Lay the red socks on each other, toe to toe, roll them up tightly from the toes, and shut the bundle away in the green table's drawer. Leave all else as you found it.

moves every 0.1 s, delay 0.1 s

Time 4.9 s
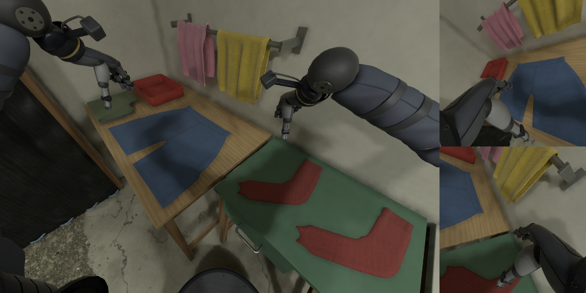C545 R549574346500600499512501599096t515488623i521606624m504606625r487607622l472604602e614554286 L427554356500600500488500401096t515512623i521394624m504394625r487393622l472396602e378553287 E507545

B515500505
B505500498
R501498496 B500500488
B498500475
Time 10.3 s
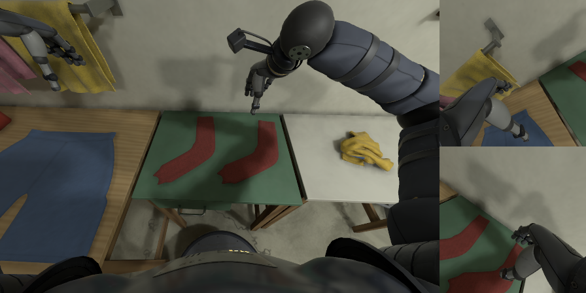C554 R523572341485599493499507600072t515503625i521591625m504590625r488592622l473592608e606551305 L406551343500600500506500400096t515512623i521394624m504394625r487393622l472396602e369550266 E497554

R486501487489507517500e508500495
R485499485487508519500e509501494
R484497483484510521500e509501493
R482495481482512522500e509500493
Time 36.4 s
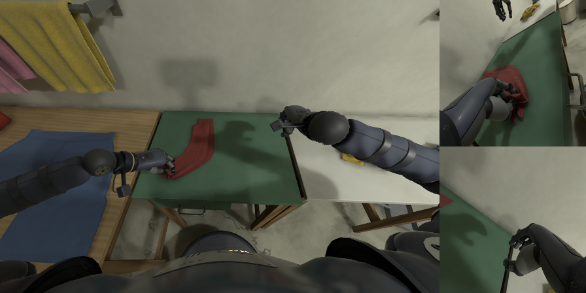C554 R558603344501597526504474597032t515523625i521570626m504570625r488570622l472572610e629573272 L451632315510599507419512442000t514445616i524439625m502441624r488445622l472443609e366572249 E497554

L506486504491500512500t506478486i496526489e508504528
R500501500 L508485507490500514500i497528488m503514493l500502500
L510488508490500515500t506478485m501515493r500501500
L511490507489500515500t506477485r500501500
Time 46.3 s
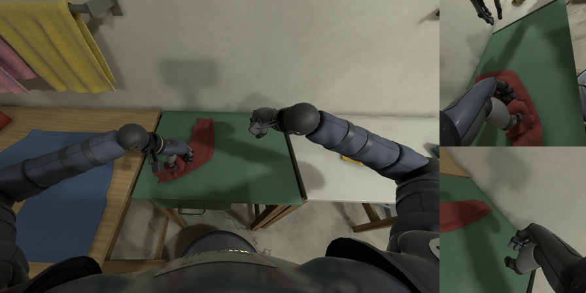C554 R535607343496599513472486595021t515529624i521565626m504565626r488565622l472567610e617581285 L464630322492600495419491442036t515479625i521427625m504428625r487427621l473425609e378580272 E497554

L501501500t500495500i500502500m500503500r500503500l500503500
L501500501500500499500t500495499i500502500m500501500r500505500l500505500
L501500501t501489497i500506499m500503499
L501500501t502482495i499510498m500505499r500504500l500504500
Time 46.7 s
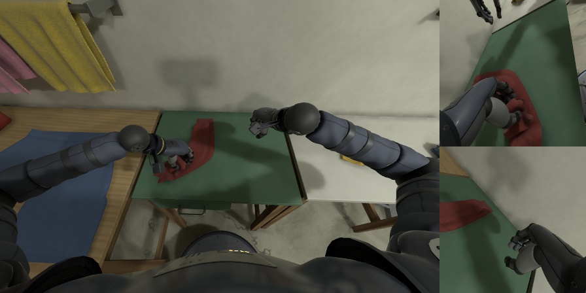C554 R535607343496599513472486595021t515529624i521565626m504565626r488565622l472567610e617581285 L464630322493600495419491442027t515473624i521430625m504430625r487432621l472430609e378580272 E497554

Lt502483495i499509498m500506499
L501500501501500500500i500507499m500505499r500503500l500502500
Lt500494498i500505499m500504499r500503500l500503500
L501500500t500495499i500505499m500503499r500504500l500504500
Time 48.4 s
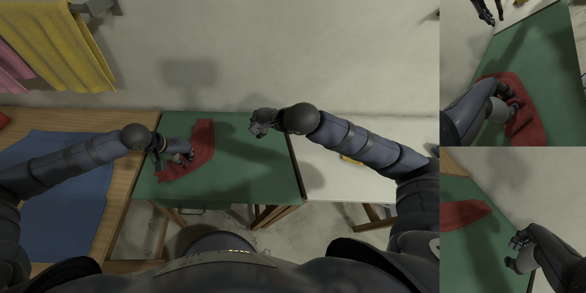C554 R535607343496599513473486595021t515529624i521565626m504565626r488565622l472567610e617581285 L466628324493600495419491442001t517456621i521440625m504440624r487443621l472441609e380580274 E497554

L504483502497500503500
L504482503497500504500t500491497
L505482504497500504500i500509497
L506481505497500505500
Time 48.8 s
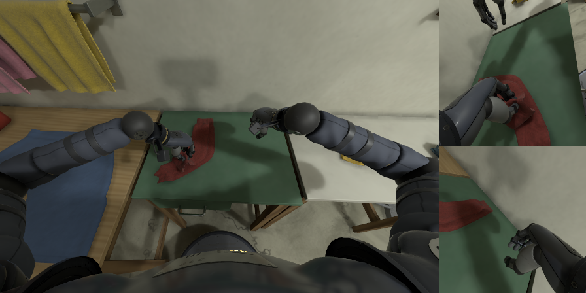C554 R535607343496599513473486595021t515529624i521565626m504565626r488565622l472567610e617581285 L468621325487599491420485443000t517456621i521440625m505441624r487443621l472442609e383578280 E497554

L507481505497501505500r500501500l500501500
L507482504497500504500t500490496m500504499e512488518
L505487503497500503500
L503492502498500503500
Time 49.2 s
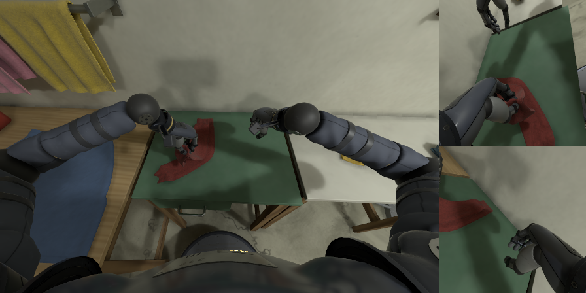C554 R535607343496599513473486595021t515529624i521565626m504565626r488565622l472567610e617581285 L470613326481597487421477444000t517456621i521440625m504441625r487444621l472443609e388574288 E497554

L502496501i499510497
Lr500501500
L500500500m500504498
Lm500505498l500501500
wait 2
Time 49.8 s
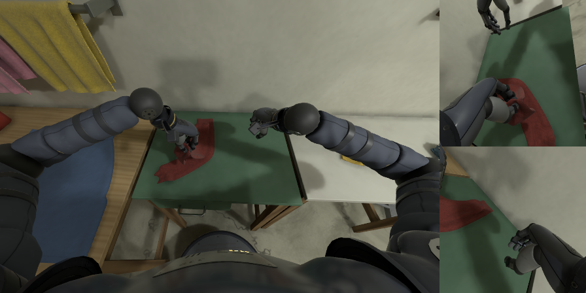C554 R535607343496599513473486595021t515529624i521565626m504565626r488565622l472567610e617581285 L471612327480597486421475444000t517456622i521440625m504442625r487445621l472444609e389573289 E497554

Lt500489496
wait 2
L497502498499500501500i500511496r500501500
R499500500500499500500 L494505496497500504500
R494500501500496500500 L489509492495500507500
R488502503500493500500 L486512490494500509500t500489495
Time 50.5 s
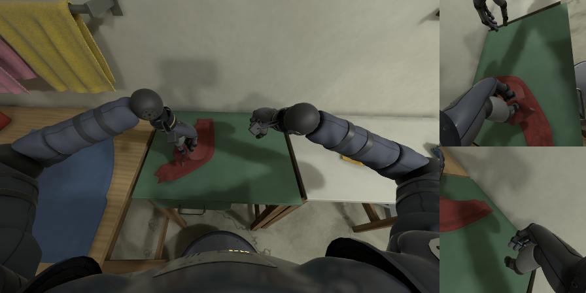C554 R534607343496599513470486594021t515529624i521565626m504565626r488565622l472567610e617581286 L468615325474595482422469445000t517456622i522440625m504441625r487446621l472444609e389573289 E497554

R478504506500487499500e490501512 L484515489494500509500
R468505509499481499500e485501517 L483518488494500508500
R463505511499479500500e481503519 L485519490
R461506511499478500500 L488518492500500500500
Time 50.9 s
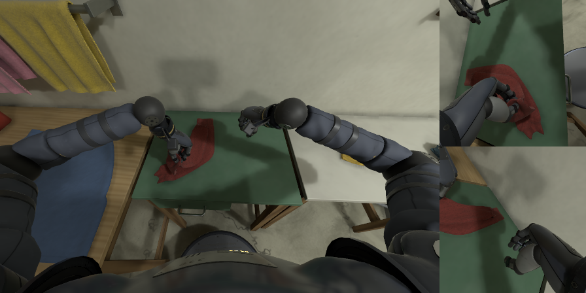C554 R521609347494599510448488584021t515529624i521565626m504565626r488565622l472567610e611582292 L461622320465590475427457448000t517456622i522440625m504441625r487446621l472444609e387574287 E497554

R461507510499477499500 L494516495504500495500
R462506509499478499500 L499514499507500490500
R465507507499480499500 L501512500509500487500
R469508506499482499500 L500509501510500486500
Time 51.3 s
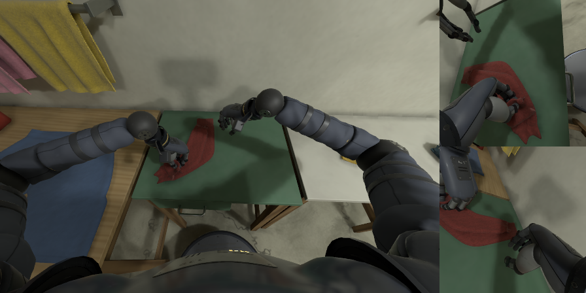C554 R505612351493600506423491563021t515529624i521565626m504565626r488565622l472567610e599583301 L460628319476596483422471445000t517456622i522440625m504441625r487446621l472444609e381577278 E497554

R472510503499484499500 L500506500511500485500
R473510502500486498500 L500505500511500485500
R474511501499487497500 L500504499510500486500
R474511501499486498500 L499504499509500487500
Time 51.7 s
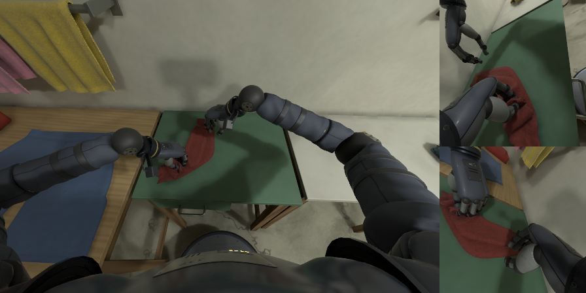C554 R493617352495600503411494544021t515529624i521565626m504565626r488565622l472567610e588584307 L461631320498600499418497442000t517456621i522440625m504441625r487446621l472444609e374578266 E497554

R474511502499486498500 L499503500507500490500
R474510501499487498500 L500502500505500493500i499511497
R475510501499487498500 L502501501504500494500t499495498i499508498m500503499r500498500l500498500
R478510501499488498500 L504500503504500493500t498506501i499502499m500499500r500493500l500494500
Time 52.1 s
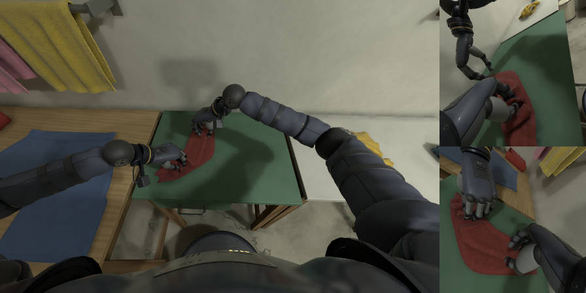C554 R482621352498600501403498525021t515529624i521565626m504565626r488565622l472567610e576584312 L461631320510599507419513443000t517456621i521440626m504441625r487446621l472443609e371578259 E497554

R483507501500491498500 L504500503505500493500t498514503i500496500m500495501r500490500l500492500
R489504501500494499500 L502499502504500494500i500497500m500496500r500493500l500493500
L501499501503500496500t499517502i500492500m500493500r500492500l500492500
R499500500 L502500501502500498500t499513502i500497500m500497500r500497500l500496500
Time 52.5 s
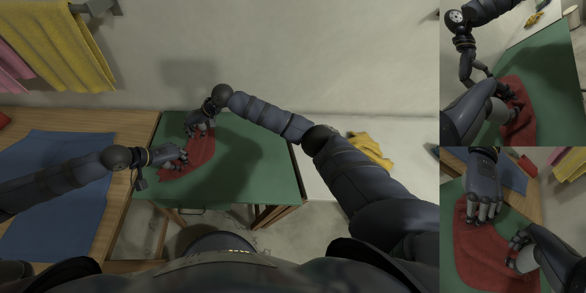C554 R476623352500600500401500515021t515529624i521565626m504565626r488565622l472567610e569584313 L463631321519597514420524444018t515469624i521435625m504436625r487435621l472433609e370578256 E497554

R500500500500500500500 L502500501t499516501i500494500m500494500r500494500l500494500
L502501501t499514501i500497500
Lr500497500
Lt500510501
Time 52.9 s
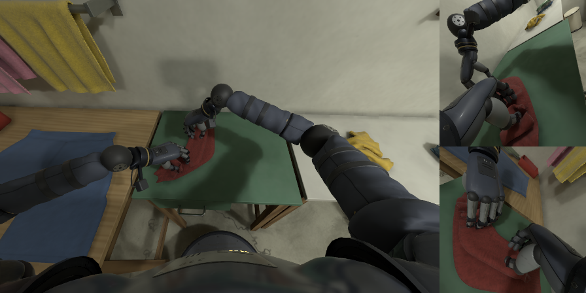C554 R476624352500600500401500515021t515529624i521565626m504565626r488565622l472567610e569584313 L464630322520597514420524444031t514477624i521431625m504431625r487431621l472429609e370578257 E497554

Lt501508501
Lt501504500r500503500l500503500
Lt501494499i500503499m500502499r500506500l500506500
R499505500500501500500 Lt502486498i500506499m500503499
R499510499 Lt502480496i500509498m500505499
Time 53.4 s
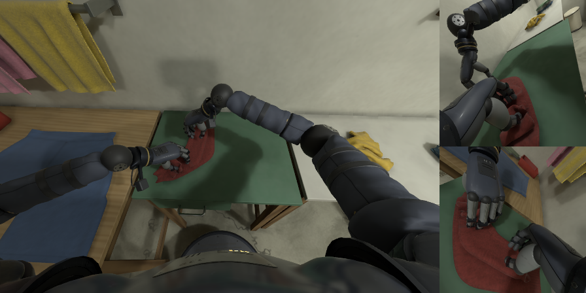C554 R476625352500600500401500516021t515529624i521565626m504565626r488565622l472567610e569584313 L464630322519597514420524444021t515470623i521435624m504433624r487436621l472434609e370578257 E497554

R498515498500502500500e500504498 Lm500504499
R498516498500502500500 Lt499510502i500494501m500497501r500494500l500494500
R499511498 Lr500494500
R500504499500501500500
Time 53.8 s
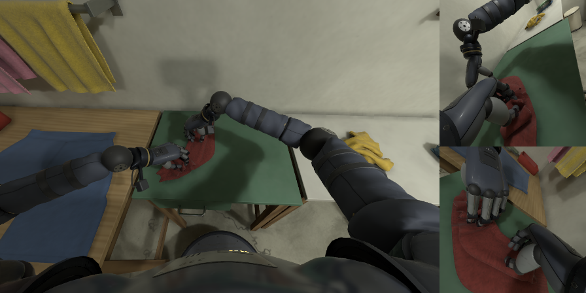C554 R476630352500600500402500518021t515529624i521565626m504565626r488565622l472567610e569586312 L464631322519597514420524444020t515469623i521434625m504432625r487432621l472430609e370578257 E497554

R500500500 Lt499510502
Lt500509502
L500500500
Lt500507501
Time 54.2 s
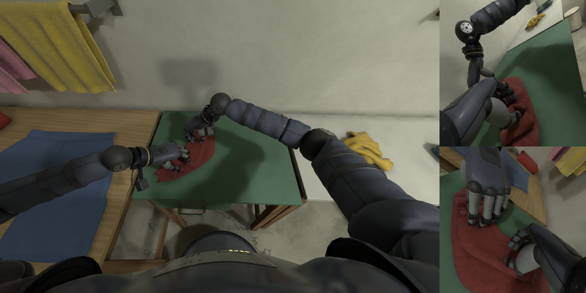C554 R476630352500600500402500518021t515529624i521565626m504565626r488565622l472567610e569586312 L464630322519597514420524444029t515475625i521431625m504431625r487430621l472428609e370578257 E497554

R500500500 Lt500506501
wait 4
R500502500 L499503500
R500504500 Lt501504500
R502505502500499500500
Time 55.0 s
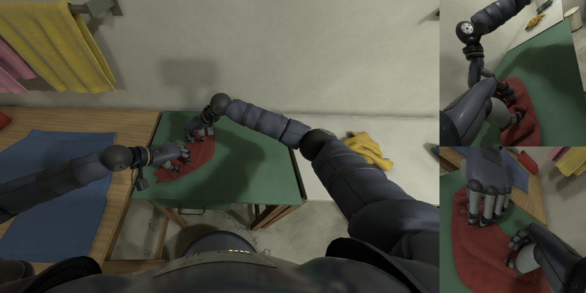C554 R476631352500600500402500518021t515529624i521565626m504565626r488565622l472567610e569587312 L464630322519597514420524444030t515476625i521431625m504431625r487430621l472428609e370578257 E497554

R504504504500498500500
R507502506500497500500
R510501508500495500500t499499501 Lt500504501
R513501510500495500500
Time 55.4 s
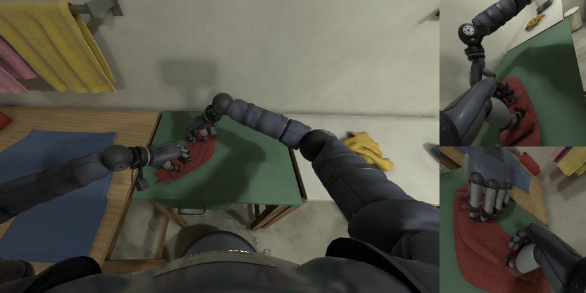C554 R479632354500600500401500512020t516530624i521565626m504565626r488565622l472567610e570587312 L464630322519597514420524444029t515476624i521431625m504431625r487430621l472428609e370578257 E497554

R514501510500495500500
R513502509500495500500 Lt500504501
R512502510500495500500t498497501
R510502509500495500500t497496501
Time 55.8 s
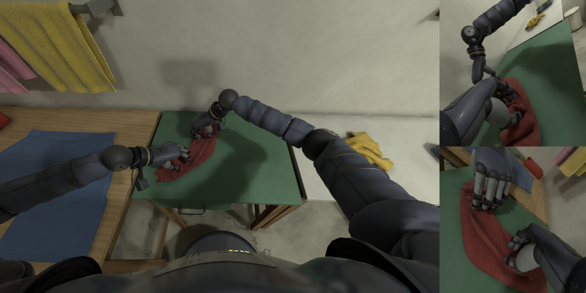C554 R483632358499600500400499506019t517531624i521565626m504565626r488565622l472567610e571586312 L464630322519597514420524444029t515475624i521431625m504431625r487430621l472428609e370578257 E497554

R508502506m500500499
R505502503500498499500t497496500
R503502502t497496500i500499499
Rt498496500m500499500
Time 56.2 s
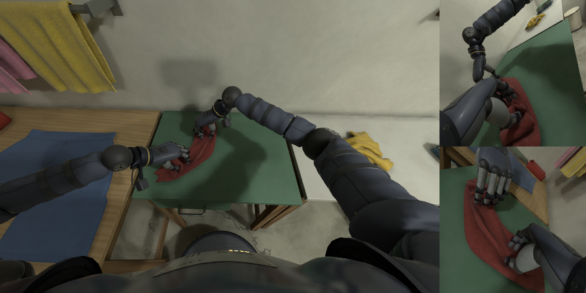C554 R485632359500600500400500502023t514528625i521565626m504565625r488565622l472567610e571586312 L464630322519597514420524444029t515475624i521431625m504431625r487430621l472428609e370578257 E497554

Rt499498500
hold
Rt500501500
Rt501501500 L500501500500500499500t501509500i500496500m500496500r500496500l500496500
L499497500501500498500t501510500
Rt501501500m500500501 L498493499502500497500t501514500i500493500m500493500r500493500l500493500
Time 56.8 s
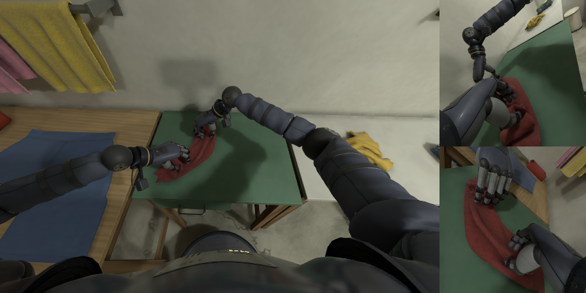C554 R485632359500600500400500502023t514527625i521565625m504565625r488565622l472567610e571586312 L464630322520597515421525445033t515478624i521429625m504429625r487429621l472426609e370578257 E497554

R500500500 L496489497503500495500t501512500
R500496500t501502500 L493489495504500493500t500504500i500496500m500496500r500496500
R500491500 L490495493505500492500t499497500
R498488496500501501500 L489502493504500494500t499494500
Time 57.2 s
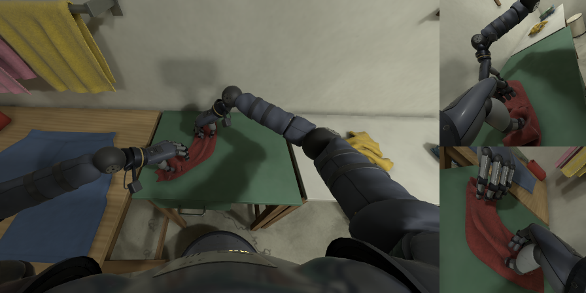C554 R485631359500600500400500502021t514528625i521564625m504565626r488565622l472567610e571585312 L462626321528594519423534446051t516489624i521423625m504423625r487423621l472421609e367573250 E497554

R495490489500502502500 L493507495503500496500
R493494483500502503500 L497510498
R492497478500503504500i500500501 L499509499501500499500
R491499478500503504500 L500506499
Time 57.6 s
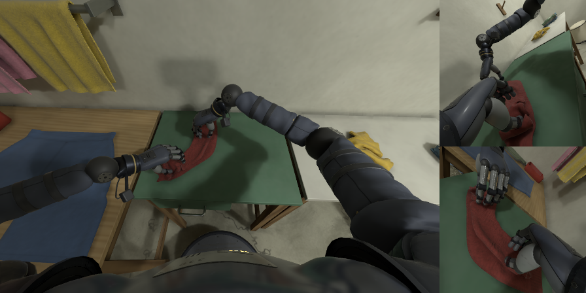C554 R482627352496600500400496506021t515529625i521564625m504565626r488565622l472567610e575586311 L459629319533591523425541448045t515483624i521423625m504423625r487422621l472421609e366572248 E497554

R493500483500502503500
R495501490500501502500 L500504500
R497501496
Lt501503500
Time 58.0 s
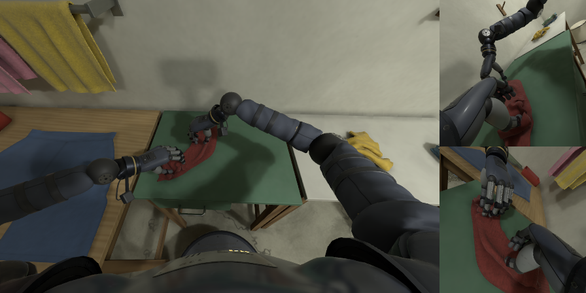C554 R480627347493600501401493508021t515529625i521564626m504565626r488565622l472567610e576588310 L459629319533591524425541448043t515481624i521423625m504423625r487422621l472421609e366572248 E497554

R500500500 Lt501504500
hold
R499501500500500499500 Lt500505501
R498505499500500497500e496496503
R496509497500500496500e494496504 Lt500505501
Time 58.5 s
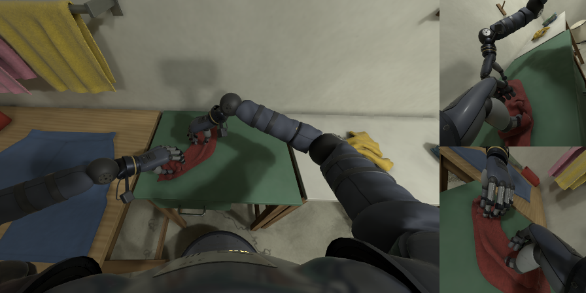C554 R480628347495600501400495508021t515529625i521564626m504565626r488565622l472567610e576588310 L459629319533591524425541448044t515482624i521423625m504423625r487422621l472421609e366572248 E497554

R496510497499500495500
R498510498499500496500 Lt501506501
R502506501
R506504502500499500500
